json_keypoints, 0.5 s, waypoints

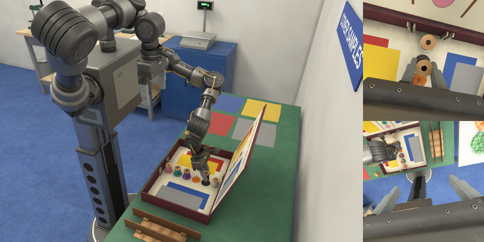R 343 -178 1362, 0 0 -100, 0 -100 0, 110. L 491 14 856, 34 -1 -94, -4 -100 0, 30. Base. Camera 699 -841 1752, -30 77 -56, 93 37 0
{"right": {"points": [342.4, -178.6, 1482.5, 342.8, -113.2, 1362.7, 342.6, -243.2, 1362.3]}, "left": {"points": [451.2, 15.7, 968.9, 490.4, -10.6, 855.8, 492.5, 39.4, 856.0]}, "base": [0.0, 0.0, 0.000]}

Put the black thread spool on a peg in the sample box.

{"right": {"points": [342.4, -178.6, 1482.4, 342.9, -113.2, 1362.6, 342.7, -243.2, 1362.2]}, "left": {"points": [451.5, 15.8, 955.6, 491.0, -6.6, 842.6, 492.8, 35.5, 842.7]}, "base": [0.2, 0.0, 0.000]}
